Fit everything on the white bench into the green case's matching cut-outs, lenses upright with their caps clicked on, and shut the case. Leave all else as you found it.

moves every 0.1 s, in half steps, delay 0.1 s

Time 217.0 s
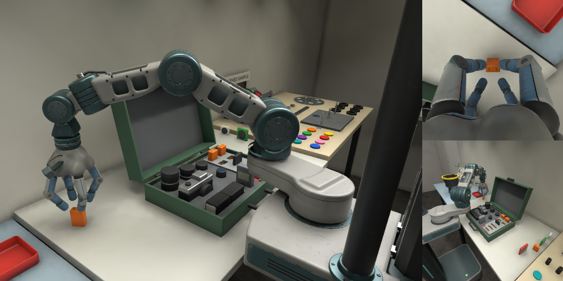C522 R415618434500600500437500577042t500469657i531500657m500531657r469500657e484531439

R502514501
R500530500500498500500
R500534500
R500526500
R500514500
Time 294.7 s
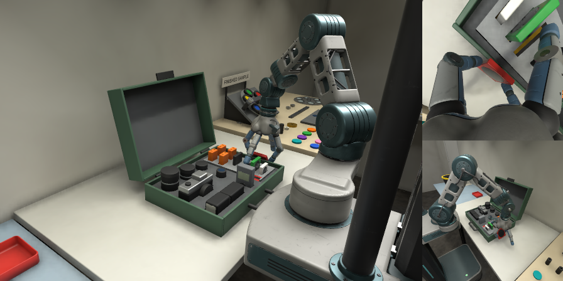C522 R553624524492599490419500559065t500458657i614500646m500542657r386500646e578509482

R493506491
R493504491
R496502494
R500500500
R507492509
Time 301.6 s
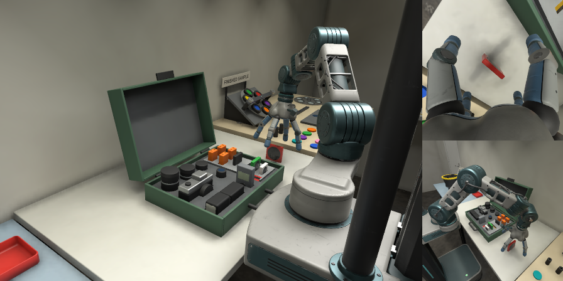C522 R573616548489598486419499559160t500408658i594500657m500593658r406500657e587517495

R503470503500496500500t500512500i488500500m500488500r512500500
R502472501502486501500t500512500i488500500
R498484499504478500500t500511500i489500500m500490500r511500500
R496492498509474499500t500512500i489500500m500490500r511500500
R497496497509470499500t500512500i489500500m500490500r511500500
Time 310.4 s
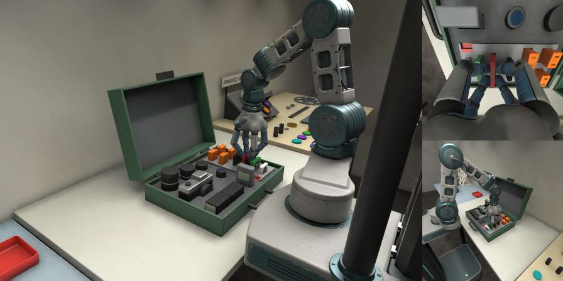C522 R538612504500600500485500599017t500482657i519500656m500518657r482500657e573499463

Rm501486493
Rm501486493
Rm501486493
Rm502486493
Rt500508497m501486494
Rt500504498i494500497m501493497r506500497
R500498500t500499500i501500500m500501500r499500500
Rt500498500i502500500m500502500r498500500
R500498500t500496500i504500500m500504500r496500500
R500492500
R500486500
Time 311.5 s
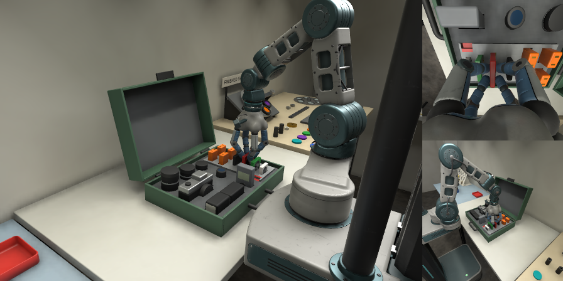C522 R538612504500600500485500599024t500479657i522500657m500522657r479500657e574499463

R500478500t500499500i499500500
R500474500t500499500i500500501r499500500
R500480500t500498500m500501500
Ri501500500
R500498500i501500500
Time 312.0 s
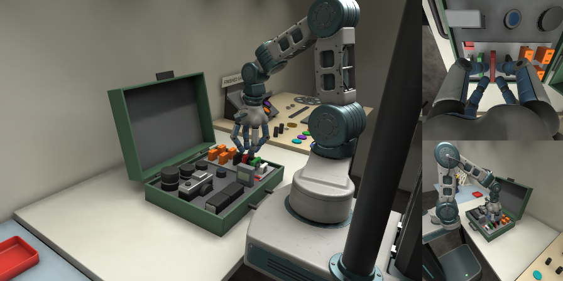C522 R538606504500600500485500599027t500477657i523500657m500523657r477500657e576498460

Rr499500500
Rt500498500i502500500m500502500r497500500
R494490504501500503500t500486500i514500500m500514500r486500500
R485474511504500506500t500475500i526500500m500526500r474500500
R472454521509500510500t500468500i535500500m500535500r465500500
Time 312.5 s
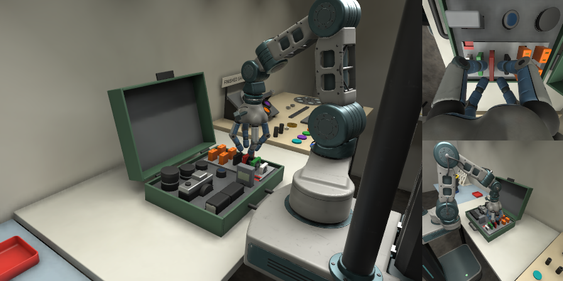C522 R538605505499600501485499599043t500468657i530500657m500530657r470500657e576498460

R458440532513500516500t500463500i539500500m500539500r461500500
R447432538516500520500t500462500i540500500m500540500r460500500
R443424543517500522500i530500500m500530500r470500500
R440418544517498522500t500484499i518500499m500518499
R443416543515500521500
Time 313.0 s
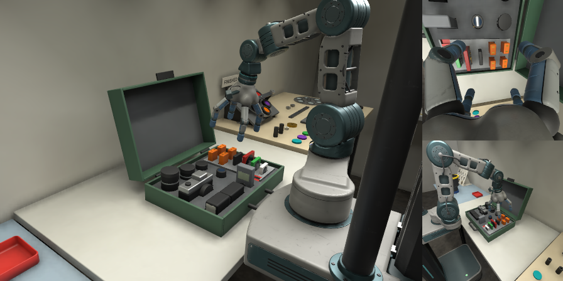C522 R524587515482598513486484598147t500417658i582500658m500582658r417500658e579497456

R443414541514500519500t500498500
R446410540513500516500
R448410541511498515500
R445414542511498515500
R439428548511500515500
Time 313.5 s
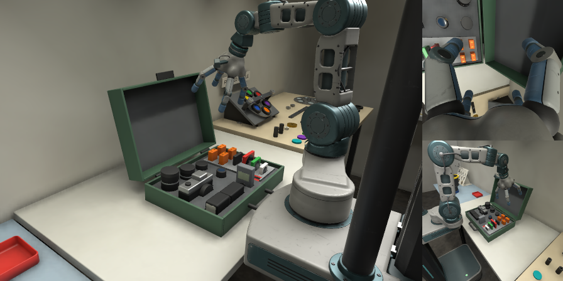C522 R509563526467591524489471595154t500413658i586500658m500586658r413500658e578497456

R426448556510500517500
R421480564511500515500
R417514567512502514500e455516550
R422538562506502507500
R431552555499502497500
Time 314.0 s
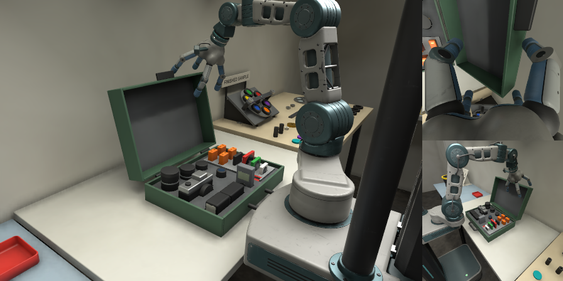C522 R489556542457584531493462592154t500413658i587500658m500587658r413500658e567499466

R447552543492500488500
R468544524487500479500
R488530512486500481500r501500500
R493528512488498486500
R498518510494498493500r503500501
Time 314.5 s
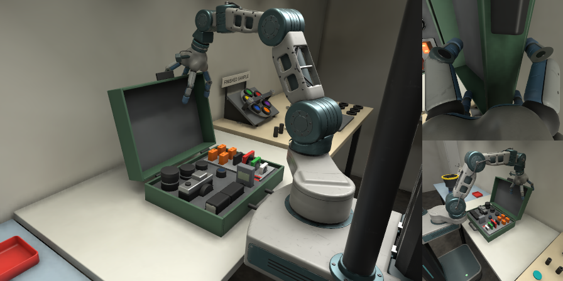C522 R479566548471593522490475596154t500413658i587500658m500587658r412500657e547507481

hold
Rr503500501
Rr503500501
Rr503500501
R506504502r503500501
R517496496
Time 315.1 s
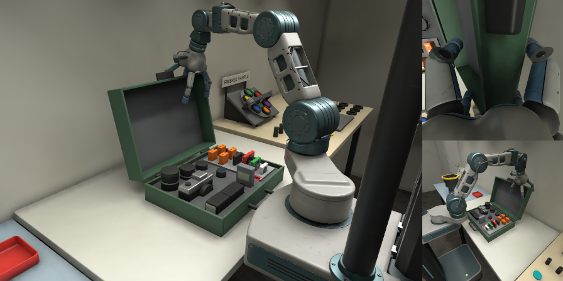C522 R480567548473594521491475596154t500413658i587500658m500587658r413500657e546508482

R530486485501494503500r503500501
R547474470
R562466457i499500500m500499500r499500500
R572466448r498500500
R579470442
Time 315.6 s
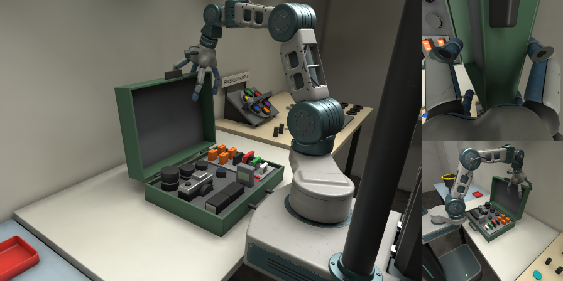C522 R490561542471593521489474596155t500413658i588500657m500587657r415500658e555503475

R582474439498500499500
R582480439i498500501m500499501
R580488440
R580496438i498500501
R582502439e571496439
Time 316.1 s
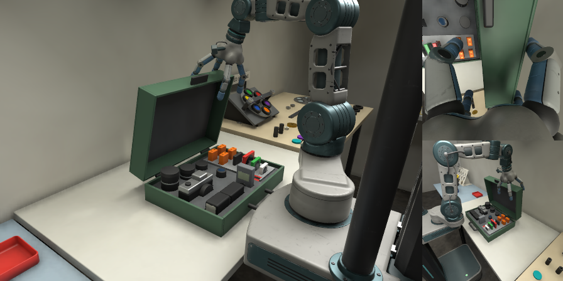C522 R511556526471593521489474596155t500413658i587500657m500587658r414500658e574497458

R576508443i498500500m500498500e565500443
R570512447497500497500e555502447
R557514457
R544514467
R521502485m500501500
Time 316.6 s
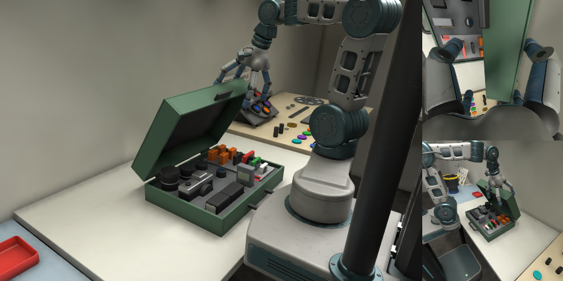C522 R531559512472594521489475596153t500413658i586500657m500586658r414500658e592497441

R491482505500498500500
R472468521i501500500
R466460525499500502500
R465460526501500503500
R464462528503500503500
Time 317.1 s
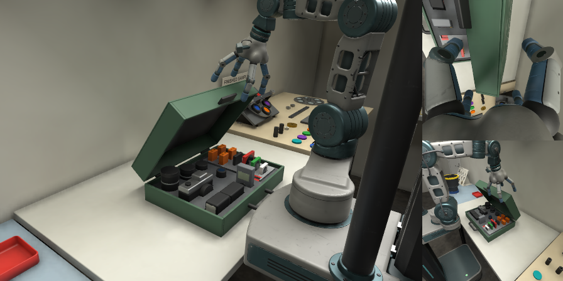C522 R526552515471594521488475596154t500413658i586500657m500587658r414500658e589496444

R462470527
R468480524501500503500
R477498518
R487514510
R501522498502500501500
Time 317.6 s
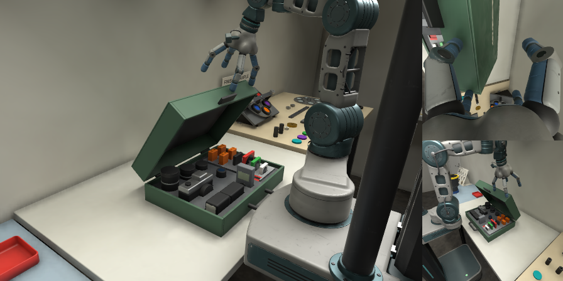C522 R518547521470593521488474596154t500413658i587500657m500587658r413500658e582496452

R516524487
R529534478501500503500r501500500
R538544471
R548554464
R551562461502500505500r502500500
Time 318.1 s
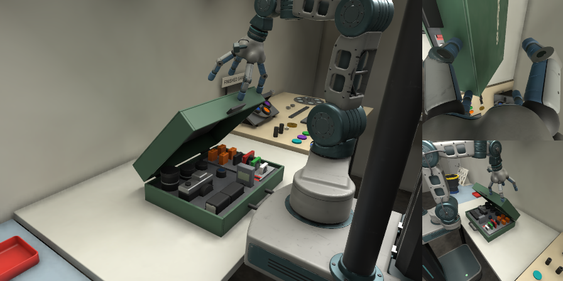C522 R526554515471593522489474596155t500412657i587500657m500587658r412500657e587496446

R551570461
R548574464t500502500r503500501
R544578467503500503500t500502501e540506456
R539582469e535504463
R536586472504500506500t500503501r504500502e527502472
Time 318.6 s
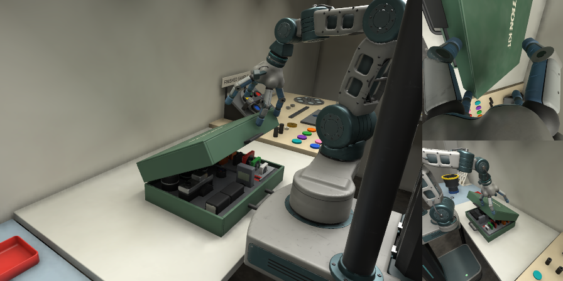C522 R540572505470593522489473596156t500412657i587500657m500587658r412500656e598498433

R530586476e523498486
R523580482t500504501r505500502e517492501
R516572487r506500502e509490510
R510560491e503492514
R505550493504500506500t500505502r507500503e497494516
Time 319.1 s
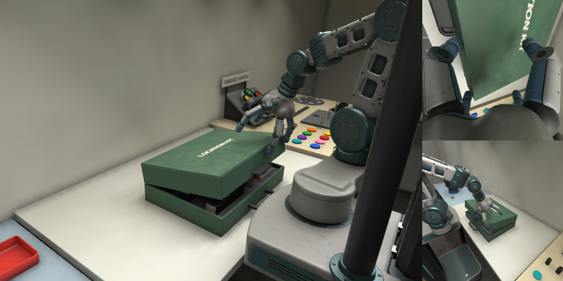C522 R549592498469592523489473596156t500412657i587500657m500587658r411500657e603497431

R502540496e496496516
R498530499r508500503
R497524503
R495520502t500505501r509500502
R494516504
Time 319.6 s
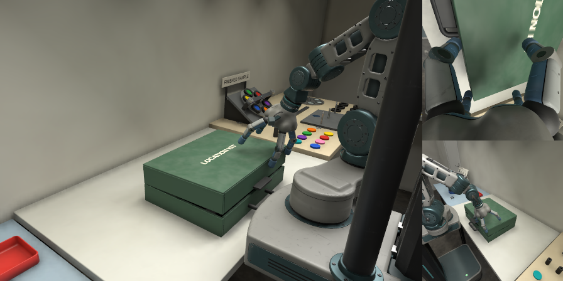C522 R551602497469592523489472595155t500412657i587500657m500587658r412500657e602496435

R492512503r509500502
R492510503t500506502
R492510503r509500502
R498506499r510500503
R508502491
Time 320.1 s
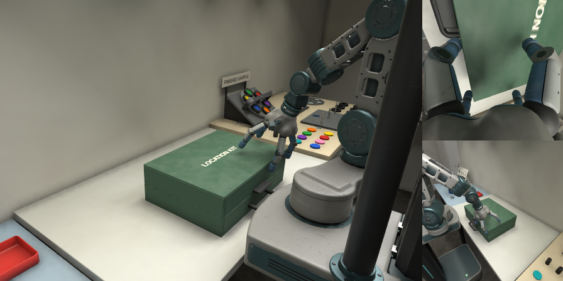C522 R552604496468592523489472595154t500414658i587500657m500587658r413500657e601496436

R511500489
R507498494
R503500499t500497499r501500500
Rt500496499r495500499
Rt500496499r494500498
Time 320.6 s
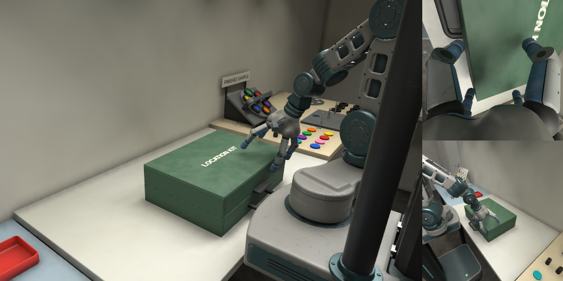C522 R553604495467591524489471595151t500417659i587500657m500587658r420500660e602496434

Rr494500498
R500494500t500492499i507500500m500507500r489500498
R497468503r491500499
R493440506
R491412507
